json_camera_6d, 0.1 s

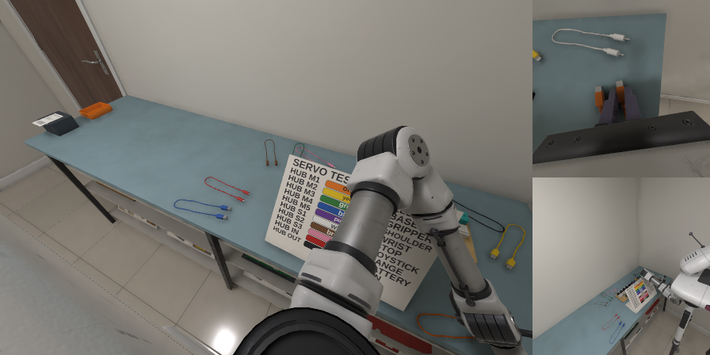R 573 388 495, 70 54 47, -9 72 -69, 13. Base. Camera 644, 0 -71 -71
{"arm": {"position": [0.573, 0.388, 0.495], "rotation": [0.705, -0.441, -0.555, -0.093, 0.718, -0.690], "gripper": 0.013}, "base": [0.000, 0.000, 0.000]}

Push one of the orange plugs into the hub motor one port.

{"arm": {"position": [0.574, 0.380, 0.488], "rotation": [0.712, -0.446, -0.542, -0.085, 0.712, -0.697], "gripper": 0.000}, "base": [0.000, 0.000, 0.000]}
